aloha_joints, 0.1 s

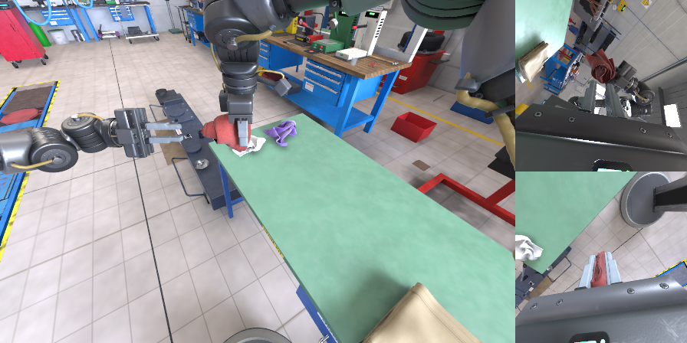R joints 134 -12 -125 75 -56 52 90, 531 34 1225, 0 0 -100, -100 0 0, 16. L joints 105 58 -127 101 29 48 -153, 531 195 1241, 1 -100 0, 37 0 93, 17. Torso joints 809. Base. Head 0 45. Camera 133 0 1508, 71 0 -71, 0 -100 0
[1.834, 1.009, -2.219, 1.769, 0.502, 0.836, -2.678, 0.16, 2.338, -0.205, -2.186, 1.313, -0.973, 0.916, 1.565, 0.14, 0.809, 0.000, 0.000, 0.000, 0.000, 0.785]

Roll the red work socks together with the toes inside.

[1.832, 1.011, -2.219, 1.768, 0.503, 0.840, -2.678, 0.16, 2.338, -0.212, -2.189, 1.303, -0.973, 0.922, 1.562, 0.12, 0.809, 0.020, 0.001, 0.108, -0.001, 0.785]
